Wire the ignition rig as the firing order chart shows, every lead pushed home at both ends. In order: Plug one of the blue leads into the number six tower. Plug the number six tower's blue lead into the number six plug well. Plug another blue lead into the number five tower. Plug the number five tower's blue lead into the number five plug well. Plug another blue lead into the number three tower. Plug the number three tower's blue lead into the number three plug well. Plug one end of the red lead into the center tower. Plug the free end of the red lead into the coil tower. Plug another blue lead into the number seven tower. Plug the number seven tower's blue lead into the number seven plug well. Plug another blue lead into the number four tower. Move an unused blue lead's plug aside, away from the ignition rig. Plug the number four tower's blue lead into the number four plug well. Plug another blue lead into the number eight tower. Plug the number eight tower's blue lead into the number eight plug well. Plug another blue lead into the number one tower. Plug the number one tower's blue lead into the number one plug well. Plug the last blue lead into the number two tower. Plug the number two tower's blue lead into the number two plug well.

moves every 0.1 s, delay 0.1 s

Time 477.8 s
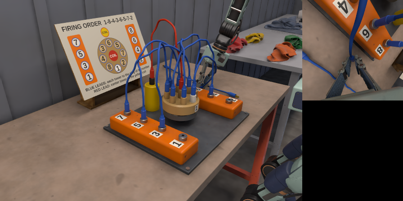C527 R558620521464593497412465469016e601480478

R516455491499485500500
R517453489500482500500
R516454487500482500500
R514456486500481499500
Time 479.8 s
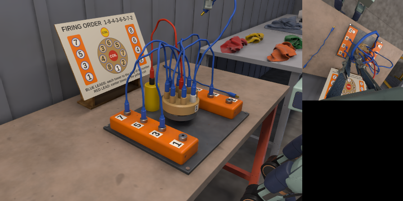C527 R548527488493599486510486401016e628462456

R463482467505482498500
R463488465506483498500
R464492462506482498500e466513486
R469495460505482498500
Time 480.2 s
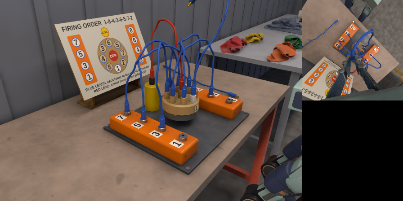C527 R532519474498600493536494407016e614467452

R472497458505482498500
R476499457505482499500
R480501456504482499500
R484504455504482498500
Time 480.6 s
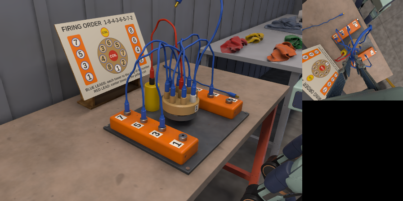C527 R521518455502600502560500420016e603473445

R487506455504482497500
R491508454504482497500
R494509453504482497500
R496512454504482497500
